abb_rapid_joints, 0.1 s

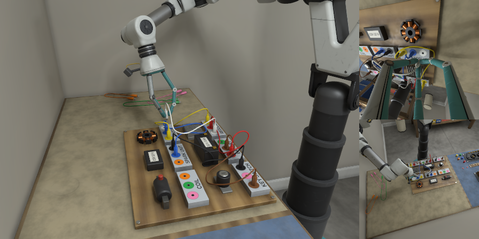R joints 52 84 -73 99 -77 71 -31, 373 -370 73, -10 33 -94, -78 -61 -13, 6, tips 0 -9 199, 5 5 198, -12 4 200. Torso joints 466. Base. Camera 785 384 474, -48 -76 -44, -85 53 0
MoveAbsJ [51.8,83.9,-73.3,99.1,-76.6,71.0,-30.5], vmax, fine, tool0;
g_MoveTo 6.3;
Set_thumb [0.0,-9.3,199.2];
Set_index [5.1,4.7,198.0];
Set_middle [-11.8,3.9,199.6];
Set_torso [466.3];
Set_base [0.0,0.0,0.0];

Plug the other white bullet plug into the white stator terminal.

MoveAbsJ [50.6,84.4,-74.0,100.8,-80.3,66.4,-28.4], vmax, fine, tool0;
g_MoveTo 3.4;
Set_thumb [0.0,4.0,194.7];
Set_index [-9.3,-5.4,191.7];
Set_middle [7.3,-6.2,191.6];
